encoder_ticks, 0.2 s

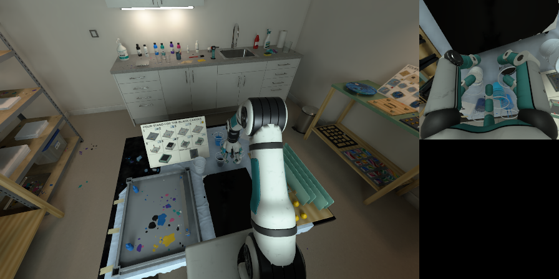R joints 10 43 95 -2 44 -26, 614 -106 139, -4 -3 -100, 95 30 -4, 61, tips 0 -38 147, 37 -12 146, 22 31 146, -22 31 147, -36 -12 147. Torso joints 724. Base. Camera 23 168 914, 70 -16 -70, -23 -97 0
2164,2536,3126,2020,2549,1752,61,0,-38,147,37,-12,146,22,31,146,-22,31,147,-36,-12,147,724,0,0,2048

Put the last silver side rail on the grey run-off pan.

2221,2558,3075,2017,2573,1695,61,0,-39,146,37,-12,146,22,31,146,-22,31,147,-36,-12,146,724,0,0,2048
